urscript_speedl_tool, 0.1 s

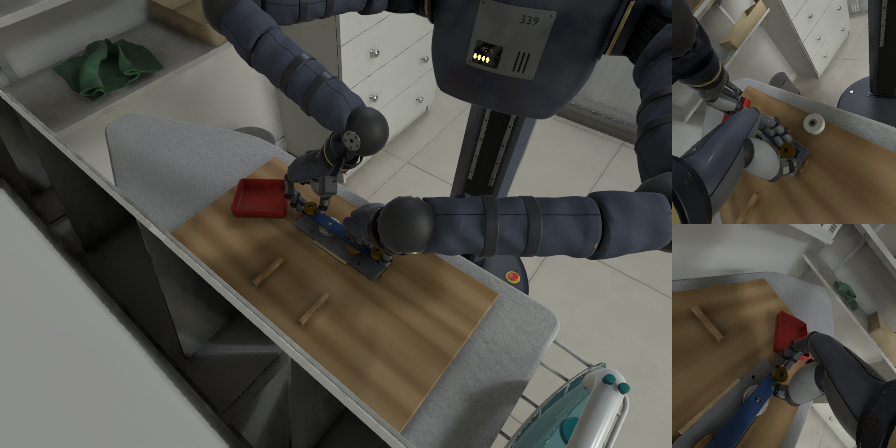R -80 602 534, 0 100 1, -92 -1 39, 26, tips 15 26 124, 23 67 126, 7 67 125, -10 40 66, -22 39 59. L 44 602 426, 0 100 0, 36 0 -93, 24, tips 15 -26 124, 24 -64 125, 6 -67 125, -10 -40 66, -22 -39 60. Base. Camera 1536, -4 78 63, 100 5 0

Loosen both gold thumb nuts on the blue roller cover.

speedl(in_tool([-0.002, 0.007, 0.002, 0.00, 0.00, -0.09]), a=5) # right
rq_move(207) # right
set_thumb([0.001, 0.024, 0.000]) # right
set_index([0.000, -0.013, 0.000]) # right
set_middle([0.000, -0.027, 0.000]) # right
set_ring([0.000, 0.000, 0.000]) # right
set_little([0.000, 0.000, 0.000]) # right
speedl(in_tool([0.000, 0.000, 0.000, 0.00, 0.00, 0.00]), a=5) # left
rq_move(208) # left
set_thumb([0.000, -0.012, 0.000]) # left
set_index([0.000, 0.034, 0.000]) # left
set_middle([0.000, 0.026, 0.000]) # left
set_ring([0.000, 0.000, 0.000]) # left
set_little([0.000, 0.000, 0.000]) # left
set_base([0.000, 0.000, 0.00])
